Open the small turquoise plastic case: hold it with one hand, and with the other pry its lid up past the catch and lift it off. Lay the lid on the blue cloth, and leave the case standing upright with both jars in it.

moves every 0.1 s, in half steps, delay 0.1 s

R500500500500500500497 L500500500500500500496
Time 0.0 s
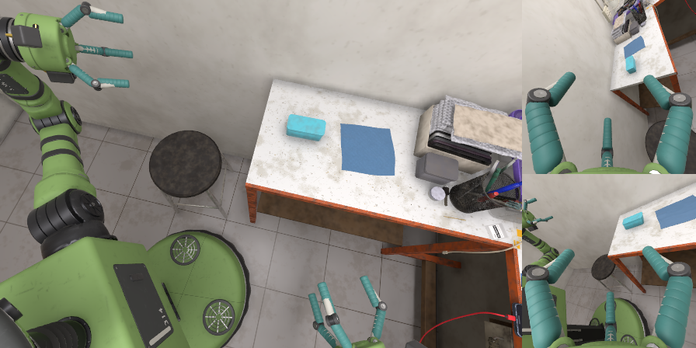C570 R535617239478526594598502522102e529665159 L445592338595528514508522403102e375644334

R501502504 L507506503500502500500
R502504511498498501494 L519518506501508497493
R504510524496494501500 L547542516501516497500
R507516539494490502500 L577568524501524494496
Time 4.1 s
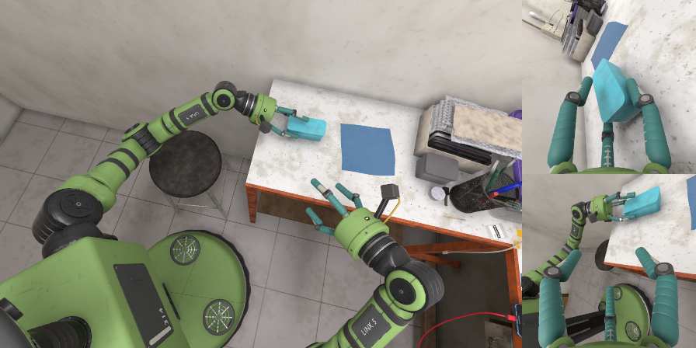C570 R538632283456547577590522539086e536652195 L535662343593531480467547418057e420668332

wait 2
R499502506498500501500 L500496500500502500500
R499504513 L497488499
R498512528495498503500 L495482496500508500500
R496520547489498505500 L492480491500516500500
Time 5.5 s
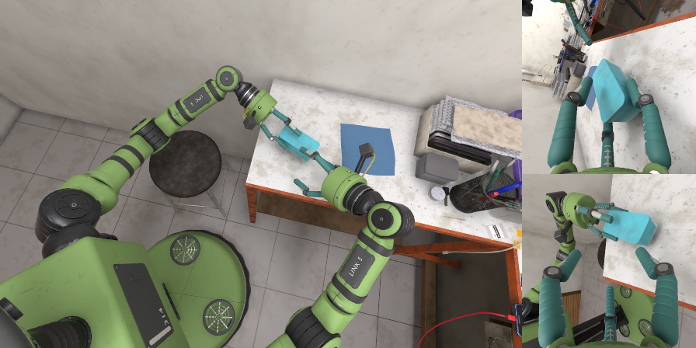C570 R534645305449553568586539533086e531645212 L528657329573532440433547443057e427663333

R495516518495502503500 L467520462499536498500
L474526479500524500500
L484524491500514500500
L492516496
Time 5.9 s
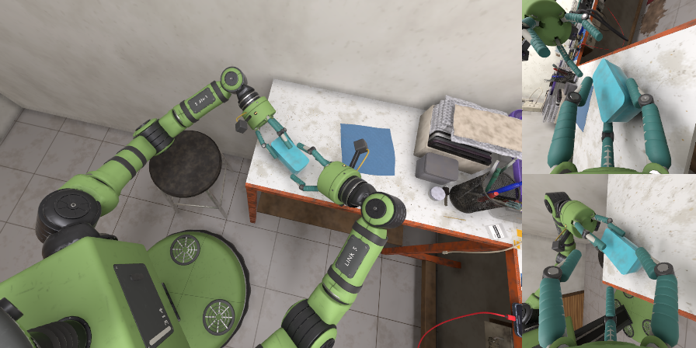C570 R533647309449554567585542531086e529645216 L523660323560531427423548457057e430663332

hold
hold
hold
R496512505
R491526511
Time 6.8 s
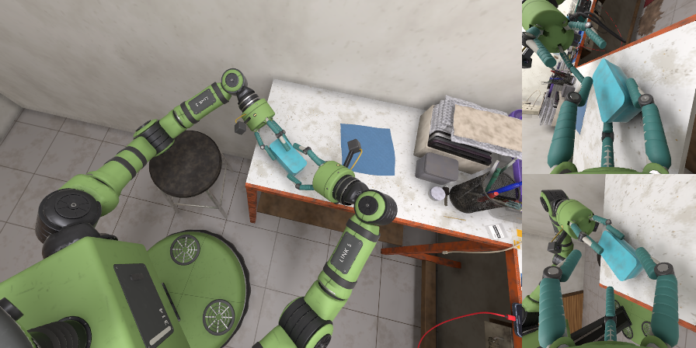C570 R532653311448554566585542532086e528647217 L522662323559531426423548458057e430664332

R495520506e493512507
R496512505
hold
hold
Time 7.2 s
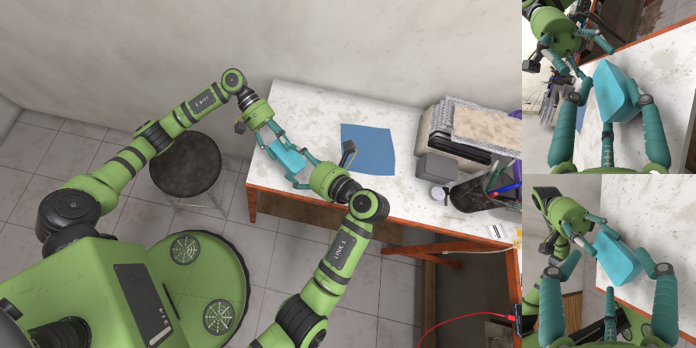C570 R531656312448554566585542532086e526649218 L522662323559531426423548458057e430664332

hold
R500500500500500500467
hold
hold
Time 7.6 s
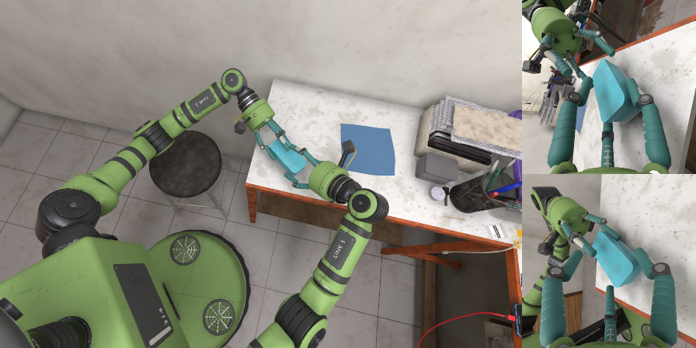C570 R531657312448554566585542532074e526649218 L522662323559531426423548458057e430664332

hold
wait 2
L502504499501500502500
R502498499500500500504 L502512499
R501494497 L502516499502500503500
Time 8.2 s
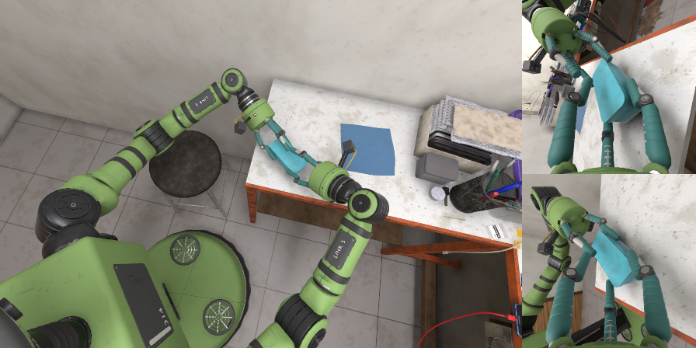C570 R531657312448554566585542532060e526649218 L522662323559531426423548458057e430664332

R502488496498498497500 L500518500506500505500
R502484496494500495500 L500520500
R502482499491500494500 L500522500507500507500
R501484502491500494500
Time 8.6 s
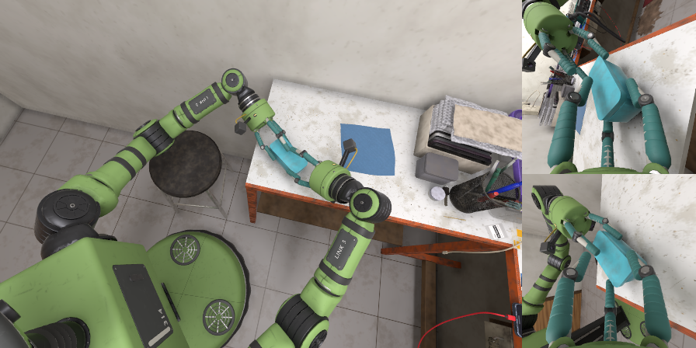C570 R531654312449557565586541531060e527648218 L522662323559532426422548459057e430664332

R502488503492500496500
R502492503495500496500 L501520502
hold
hold
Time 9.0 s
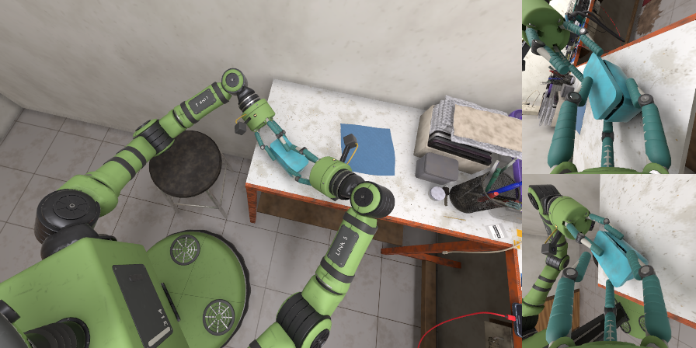C570 R531652312451561563587540529060e527644220 L522662323559533426422548459057e430663332

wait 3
R503502505
hold
R503504505
hold
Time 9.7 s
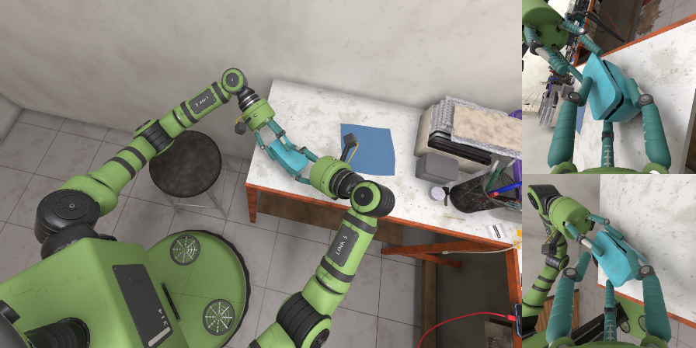C570 R531652312451561563587539530060e527643220 L522662323559533426422548459057e430663332

hold
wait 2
R508502494 L500518500506500505500
R518502483 L500514500507500507500
R536502461 L500512500
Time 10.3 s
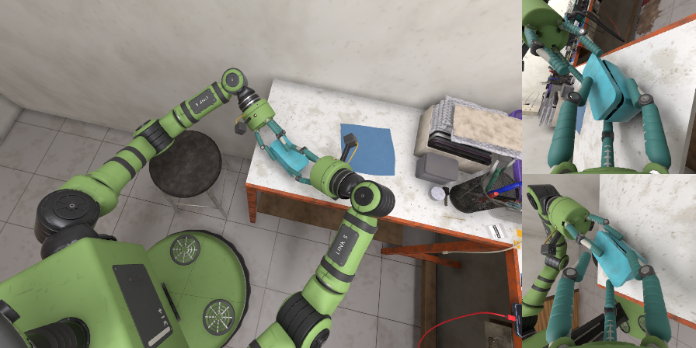C570 R531652312451561563587539529060e527643220 L522662323559533426422548459057e430663332

R555502445498502501500 L500508500
R572498456497512499500 L500506500
R583496479497526499500 L500504500503500505523
R580494503499536498500 L500502500
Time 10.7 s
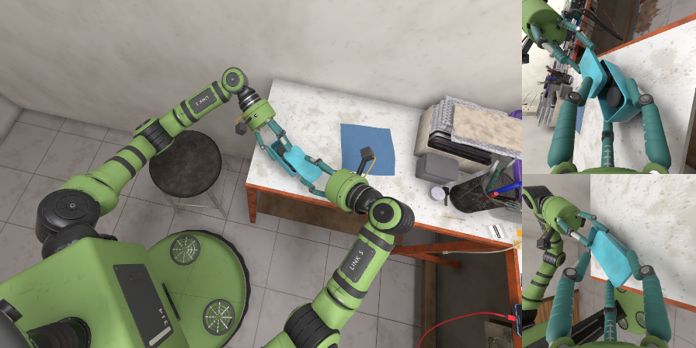C570 R541652304454561564588540525060e530644214 L522662323558535427421547460057e430663333

R573496515499540498500 L501498502
R564500519499542498500
R559502523499544498500 L498498501
R556506525499544498500 L493496507
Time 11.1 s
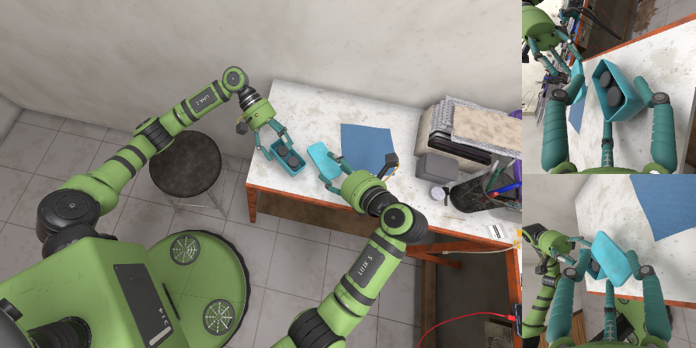C570 R554652306471562572592539503060e532641212 L522662323558537427421546461080e430662333

R554508526499542498500 L485492517
R554512526499542498500 L468480534
R554512529500542500500 L451466548
R552516530500544500500 L440450551
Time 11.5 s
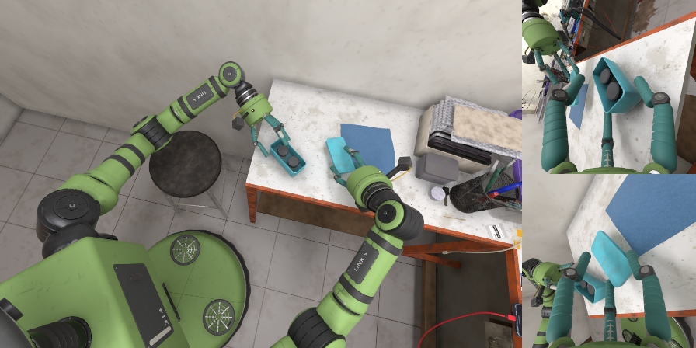C570 R564653311491563577590539479060e532641212 L519660326558537427420546461080e429661334

R549520529500544500500 L438442545
R551526528499544498500 L448446531
R548532528502542499500 L460458520
R539536524502536499500 L478476510
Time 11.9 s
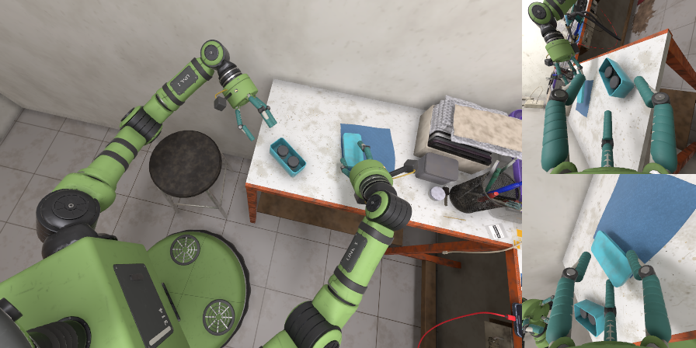C570 R573657316511564576581539456060e530641215 L509650334558537427421546461080e423656338

R531540520500532500500
R517538515500522500500
R510532508499516498500
R502520503
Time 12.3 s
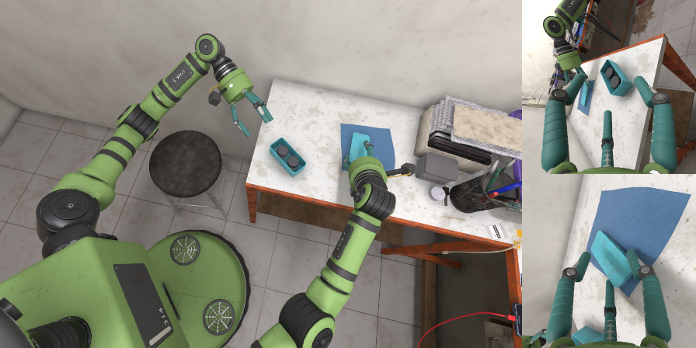C570 R578663319525563573572539442060e528642219 L507648335558537427421546461080e422655338

hold
hold
hold
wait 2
R498500497e499508498
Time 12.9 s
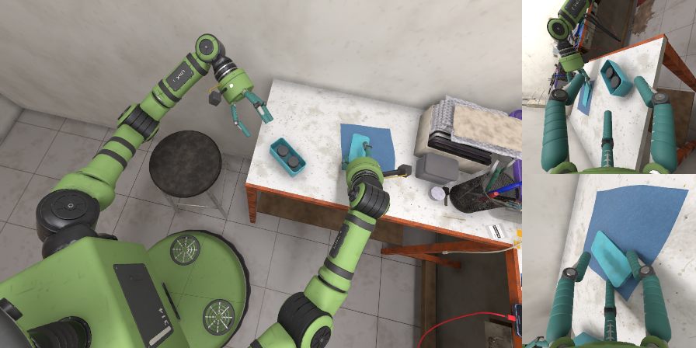C570 R578665320527563573571538440060e528643219 L507648335558537427421546461080e422655338

Re498510497
hold
hold
hold
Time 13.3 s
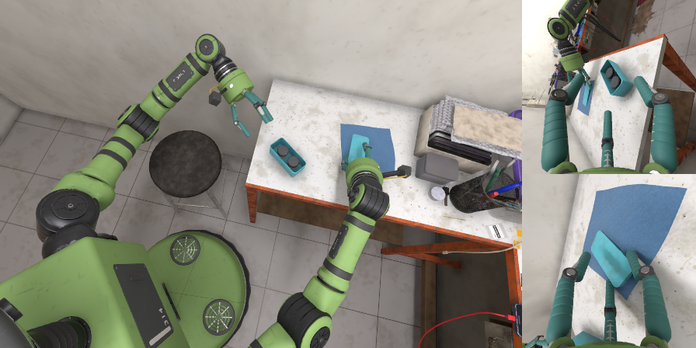C570 R578665319527563573571538440060e527644219 L507648335558537427421546461080e422655338

R500498500500500500511
hold
hold
hold
R500498500500500500504
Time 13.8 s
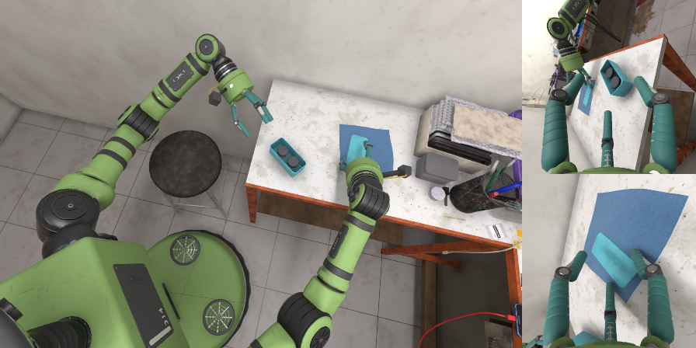C570 R578665319527563573571538440071e527644219 L507648335558537427421546461080e422655338

R502492499
R499480496500500500504
R498464494
R494446487
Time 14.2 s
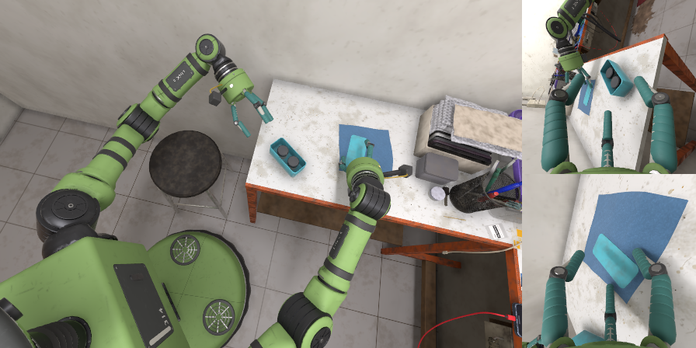C570 R578664319527563573570538440080e528644219 L507648335558537427421546461080e422655338

R492426478
R492418474
R492424474
R492448481
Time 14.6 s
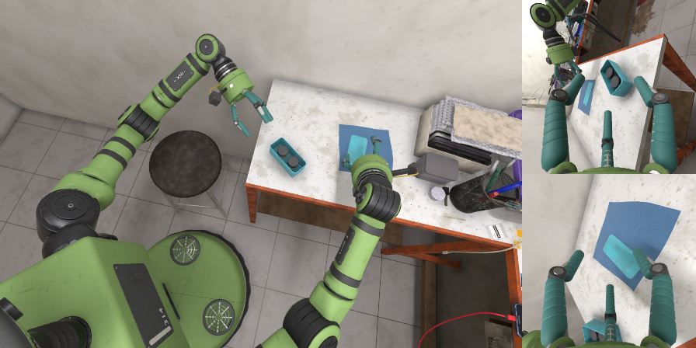C570 R577652316527563573571538440080e530640216 L507648335558537427421546461080e422655338

R495472489 L500500500
hold
hold
hold
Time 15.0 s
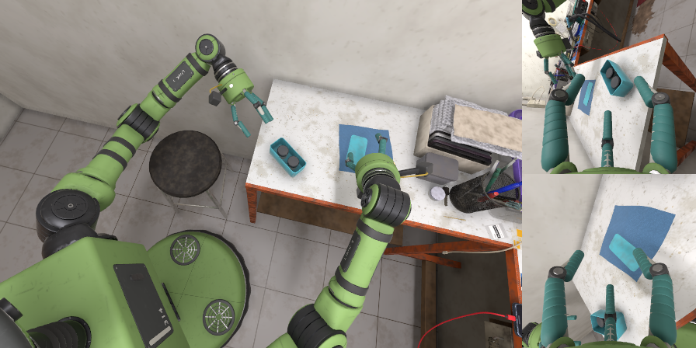C570 R576645313527563573570538440080e532638215 L507648335558537427421546461080e422655338

hold
hold
hold
hold
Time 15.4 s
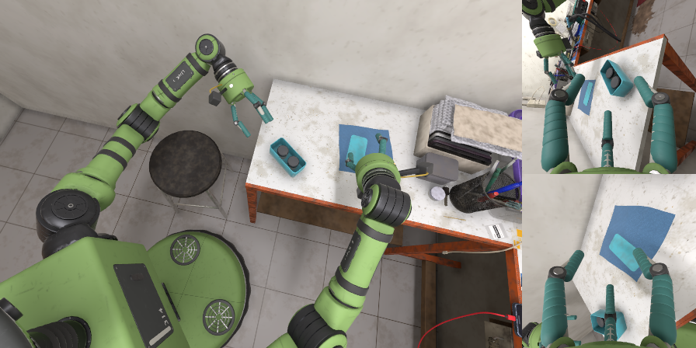C570 R576645313527563573571538440080e532637215 L507648335558537427421546461080e422655338

hold
hold
hold
hold
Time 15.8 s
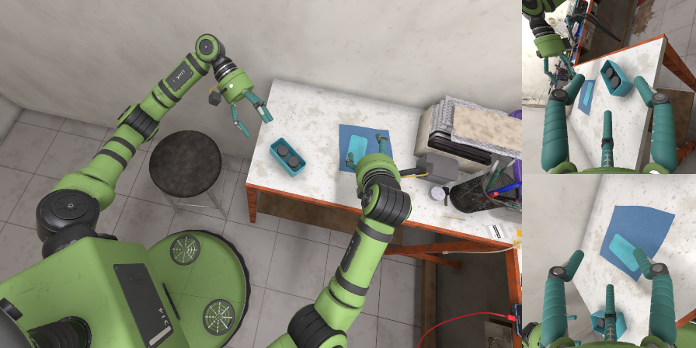C570 R576645313527563573571538440080e532637215 L507648335558537427421546461080e422655338

hold
hold
hold
hold
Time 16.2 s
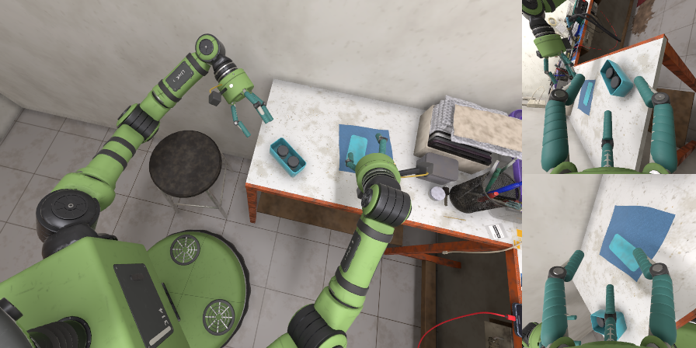C570 R576645313527563573571538440080e532637215 L507648335558537427421546461080e422655338

done
